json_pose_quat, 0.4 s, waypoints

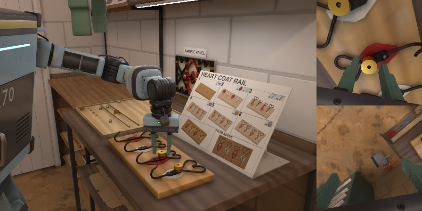R 380 -335 458, 0 0 -100, 0 100 0, 110. L 487 108 57, -1 0 -100, -99 17 1, 36. Base. Camera 454 -714 457, 3 96 -29, 100 -4 -2
{"right": {"position": [0.380, -0.335, 0.458], "rotation": [0.002, -0.001, 1.000, 0.002], "gripper": 0.110}, "left": {"position": [0.487, 0.108, 0.057], "rotation": [0.001, 0.646, -0.764, -0.003], "gripper": 0.036}, "base": [0.000, 0.000, 0.000]}

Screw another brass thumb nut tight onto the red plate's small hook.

{"right": {"position": [0.380, -0.336, 0.458]}, "left": {"rotation": [-0.001, 0.722, -0.692, 0.000], "gripper": 0.019}}
